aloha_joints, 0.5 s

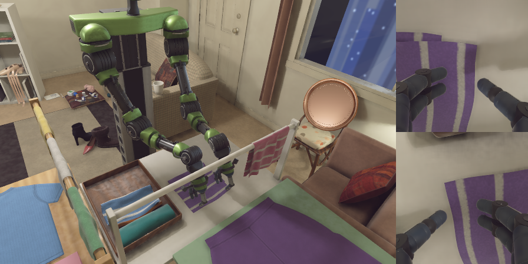R joints -15 36 64 -13 -62 -159, 727 -76 51, -1 0 -100, -100 7 1, 38, tips 0 -28 146, 12 27 147, -12 27 147. L joints -13 34 66 -10 -62 -164, 723 89 50, -1 0 -100, 100 2 -1, 39, tips 0 29 145, 12 -27 146, -12 -28 147. Torso joints 551. Base. Camera 1307 -562 1004, -63 50 -59, 60 80 5
[-0.229, 0.598, 1.157, -0.178, -1.082, -2.869, 0.31, 0.000, 0.029, 0.145, 0.012, -0.027, 0.146, -0.012, -0.028, 0.147, -0.254, 0.627, 1.110, -0.232, -1.080, -2.778, 0.30, 0.000, -0.028, 0.146, 0.012, 0.027, 0.147, -0.012, 0.027, 0.147, 0.551, 0.000, 0.000, 0.000]

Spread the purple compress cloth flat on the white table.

[-0.221, 0.598, 1.074, -0.174, -1.012, -2.863, 0.31, 0.000, 0.028, 0.145, 0.012, -0.027, 0.146, -0.012, -0.028, 0.147, -0.260, 0.639, 1.003, -0.247, -1.004, -2.750, 0.31, 0.000, -0.029, 0.146, 0.012, 0.027, 0.147, -0.012, 0.026, 0.147, 0.551, 0.000, 0.000, 0.000]
